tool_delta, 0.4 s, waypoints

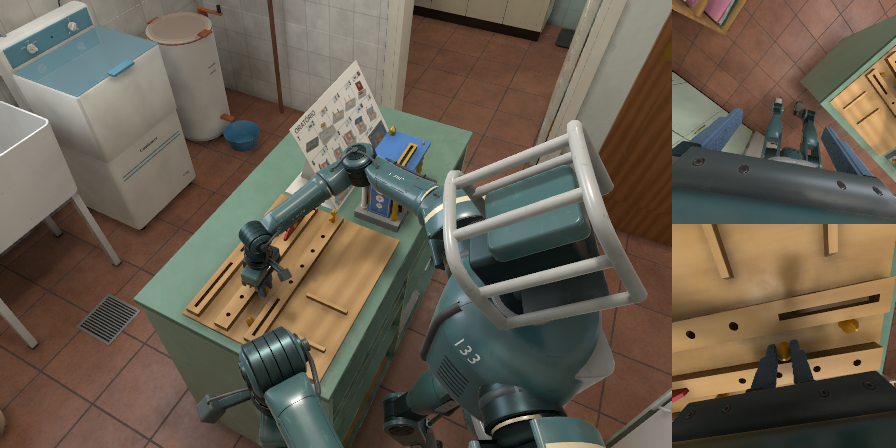R -193 1063 721, -1 100 0, -43 0 -90, 19. L -73 708 242, 0 100 0, -5 0 100, 110. Base. Camera 1108, -1 75 66, 100 1 0

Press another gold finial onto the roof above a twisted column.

R548379437500501460490 L500500500 B500500500
